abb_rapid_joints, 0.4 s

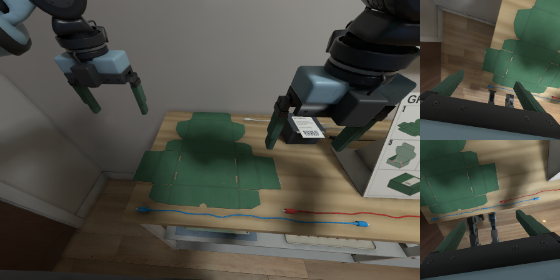R joints 150 41 -88 118 117 -97 79, 403 -157 256, 0 0 -100, 0 -100 0, 110. L joints 149 44 -98 98 110 -97 54, 516 236 236, 0 0 -100, 0 -100 0, 110. Torso joints 314. Base. Camera 222 4 453, 67 3 -74, 4 -100 0
T_ROB_R: MoveAbsJ [150.3,41.4,-88.3,118.3,117.5,-97.3,79.1], vmax, fine, tool0;
T_ROB_R: g_MoveTo 110.0;
T_ROB_L: MoveAbsJ [148.9,44.4,-98.4,98.2,109.6,-97.1,53.8], vmax, fine, tool0;
T_ROB_L: g_MoveTo 110.0;
Set_torso [314.5];
Set_base [0.0,0.0,0.0];

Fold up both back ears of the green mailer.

T_ROB_R: MoveAbsJ [150.3,41.5,-88.3,118.4,117.5,-97.3,79.0], vmax, fine, tool0;
T_ROB_L: MoveAbsJ [148.9,44.3,-98.4,98.3,109.6,-97.1,53.9], vmax, fine, tool0;
Set_base [10.3,25.7,-1.3];
